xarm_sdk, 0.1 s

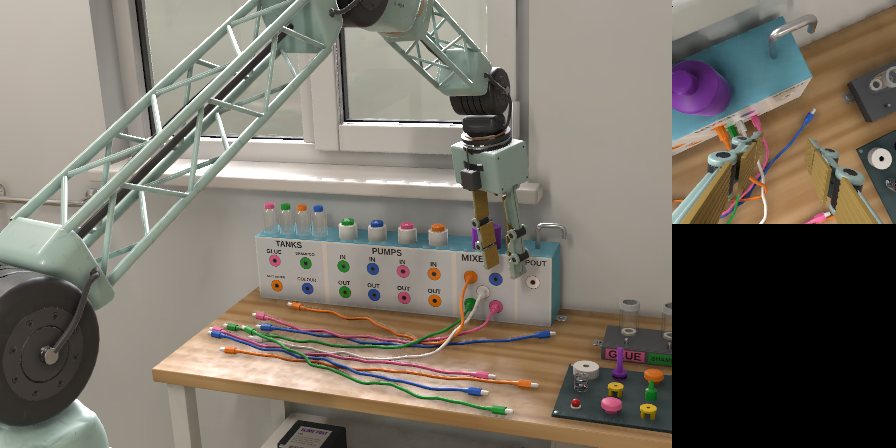R 1057 -259 165, 15 -9 -98, -55 -84 -1, 60. Camera -576 -621 761, 88 38 -29, 38 -92 -6
arm.set_servo_cartesian([1056.7, -258.7, 165.2, -179.5, -10.0, -33.2])
arm.set_gripper_position(290)

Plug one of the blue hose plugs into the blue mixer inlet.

arm.set_servo_cartesian([1054.1, -266.2, 156.2, -179.9, -10.2, -42.6])
